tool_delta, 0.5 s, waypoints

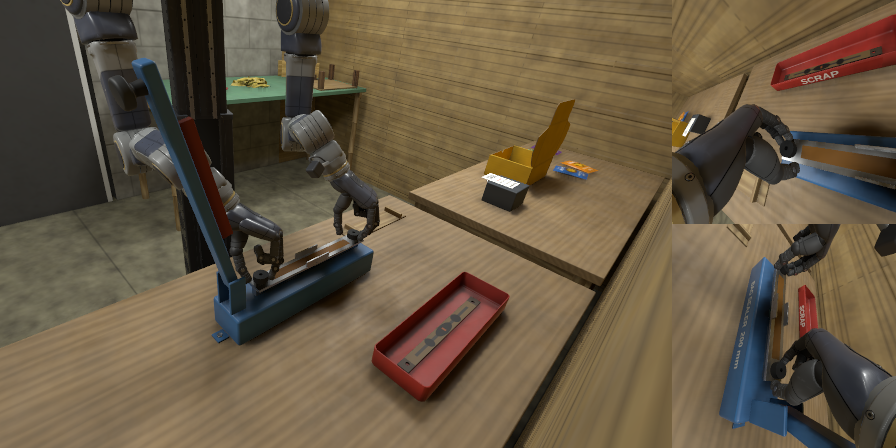R -91 424 536, 11 95 -29, 93 0 36, 17, tips 15 23 124, 15 65 125, 7 44 73, -10 40 64, -21 39 58. L 87 424 713, 1 100 0, -99 1 15, 33, tips 15 -14 124, 24 -61 126, 6 -62 125, -10 -40 66, -21 -39 60. Base. Camera 1325, 5 50 87, 99 -10 0

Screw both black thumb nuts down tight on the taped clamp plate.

R500499500514500540483t501516496i503480494m500500494r500500494l501500496 L500501501500500542471t501478497i499508497m500510497r500500497l501499496 B500500500
